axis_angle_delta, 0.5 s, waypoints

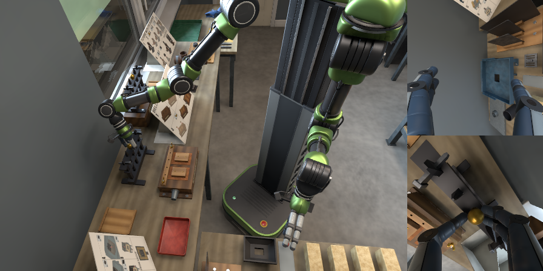R 593 -463 194, 1 -8 -100, 10 -99 8, 24, tips 0 -21 144, 12 19 146, -12 20 146. L 469 358 335, 78 28 -56, -50 -27 -83, 126, tips 0 75 145, 12 -74 147, -12 -74 147. Base. Camera 826 420 1214, -40 -50 -77, -73 68 -6

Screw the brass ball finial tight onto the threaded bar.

right position: -0.2 -0.1 0.1; rotation: 0.00 0.01 1.00 71.3; gripper: 2.3; thumb: 0.0 0.0 0.0; index: 0.0 -0.1 0.0; middle: 0.0 0.0 0.0
left position: 0.0 0.0 0.0; index: 0.0 0.0 0.0; middle: 0.0 0.0 0.0
base: 0.0 0.0 0.0
